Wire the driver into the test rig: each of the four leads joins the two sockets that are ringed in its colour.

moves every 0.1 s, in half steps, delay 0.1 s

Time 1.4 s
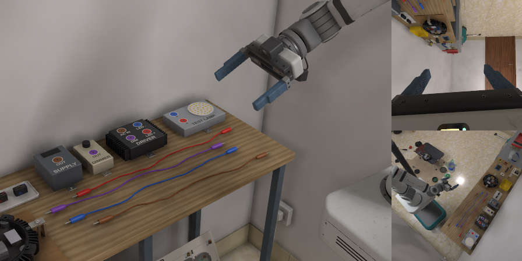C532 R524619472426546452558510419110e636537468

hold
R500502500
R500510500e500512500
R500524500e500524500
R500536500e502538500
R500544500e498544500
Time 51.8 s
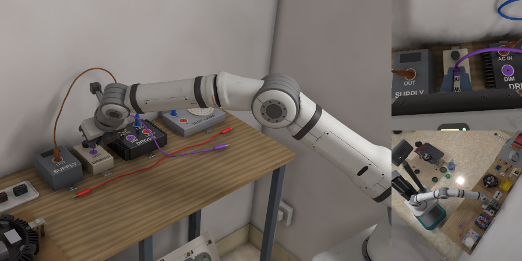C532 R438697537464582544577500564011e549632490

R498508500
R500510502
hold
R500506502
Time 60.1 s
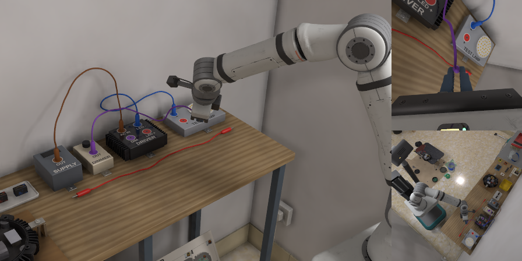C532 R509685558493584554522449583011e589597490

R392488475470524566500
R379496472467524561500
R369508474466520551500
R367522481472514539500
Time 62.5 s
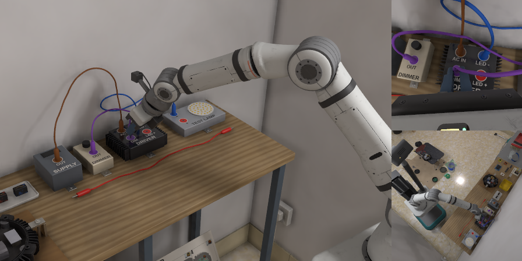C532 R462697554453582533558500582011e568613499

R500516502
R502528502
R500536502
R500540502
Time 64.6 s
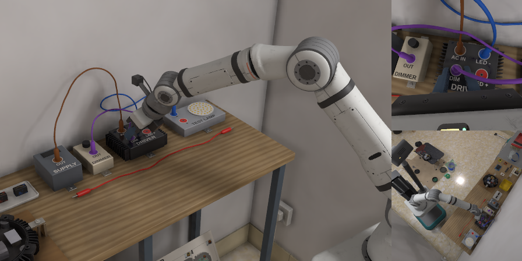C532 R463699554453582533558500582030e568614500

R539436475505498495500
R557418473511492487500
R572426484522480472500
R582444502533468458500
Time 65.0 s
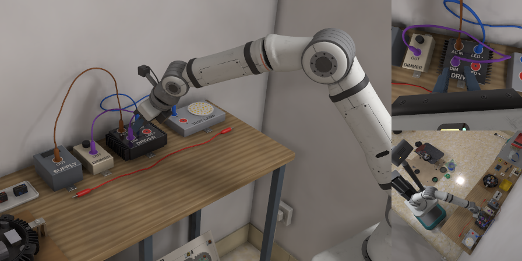C532 R470688550455583535556495583030e576606495

R585472522537462446500
R586488536536462443500
R585502548534462441500
R583510551531462438500
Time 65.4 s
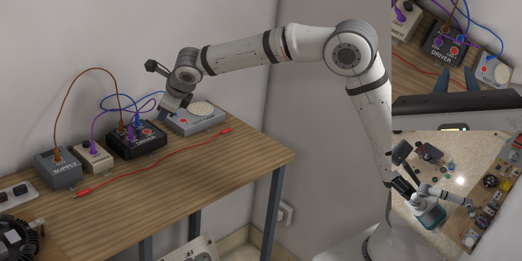C532 R487680553473585546527461588030e583600491

R583512551527462437500
R583512549522464434500
R581514549518468432500
R576516546515470429500
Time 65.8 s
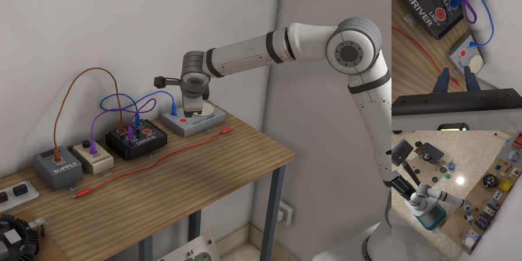C532 R504682563495582558482442580030e585600492

R571522543510474428500
R567528540506478427500
R559536536500482426500
R555542533493484426500
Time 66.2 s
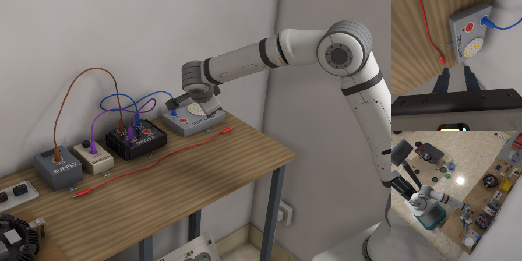C532 R518686572522572565441457568030e580603496

R548550530489488433500
R541558528489492441500
R530556522492496465500
R518546514497500486500
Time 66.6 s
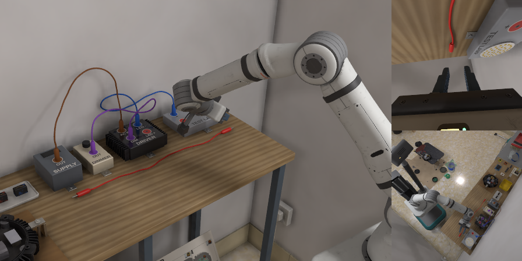C532 R528696579548560564422494563030e571613503

R510524506
R502510502500500500500
R500502500
hold
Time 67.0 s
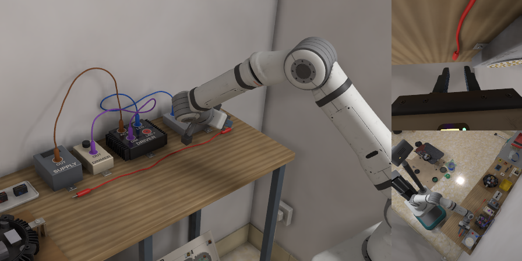C532 R531703581552557564422500563030e568616506

hold
R503508503
R506520509
R509532512500498500500
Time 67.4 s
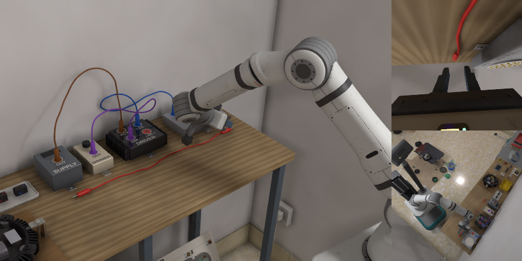C532 R531704581551557564422500563030e568617506

R509536512
R508532508
R505524505
R502512502
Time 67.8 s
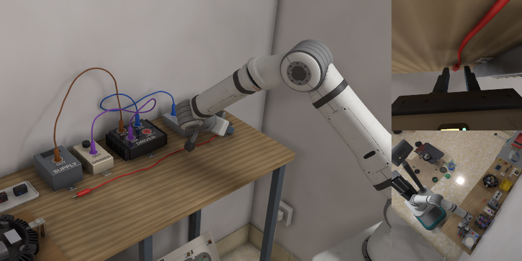C532 R533711584551557564422500562030e567619508

hold
hold
R500504500500500500470
hold
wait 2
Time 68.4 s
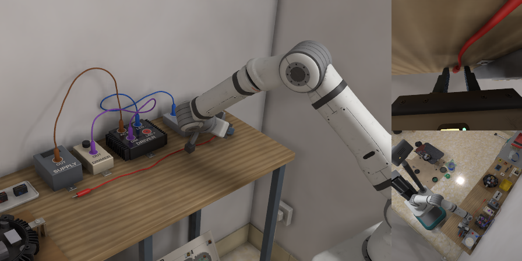C532 R533711583551557564422500562025e566620509

hold
hold
hold
hold
R500484502501500504500
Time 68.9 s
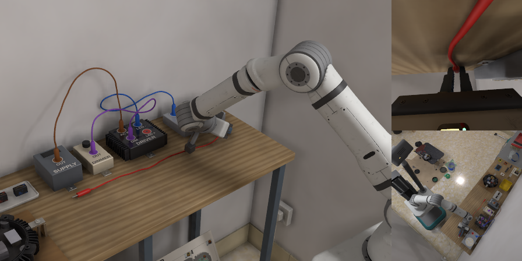C532 R533711583551557564422500562011e566620509

R500464502504502509500
R498450500514506527500
R494454499522512544500
R490458500525518558500
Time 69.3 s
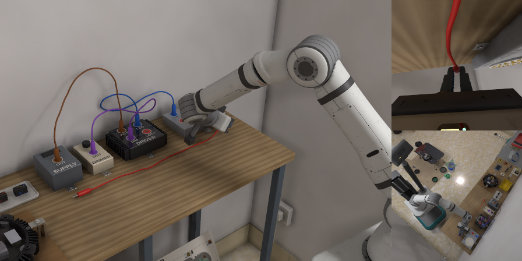C532 R533704584546559567424486564011e570616507

R488460501525522564500
R487462499522524569500
R485464499518524570500
R484464500512526569500
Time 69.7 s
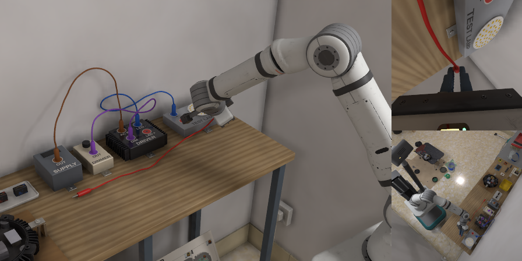C532 R530697584528565571451446568011e578607502

R481464498508526570500
R476464495503528569500
R472466492499530570500
R465472491495532567500
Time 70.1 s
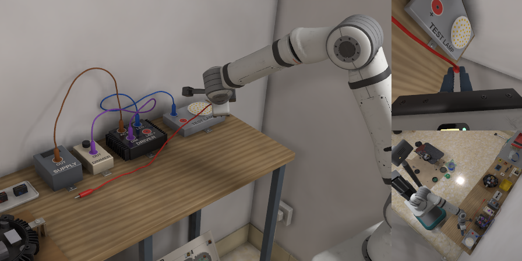C532 R526689583509570571496429571011e587600499

R461480490490534566500
R457488489486536565500
R455494490482536564500
R453500490477536561500
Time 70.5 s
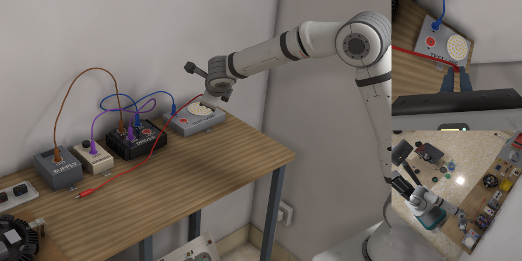C532 R518686581492576565544444570011e591598497

R453506492474538559500
R454514496472542556500
R453520502468540550500
R452534513473530537500
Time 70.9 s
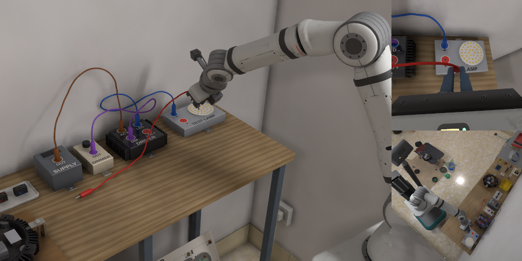C532 R508687580477580555579482559011e590599499

R452544523483520524500
R465542524
R480528519
R494514510500500500500
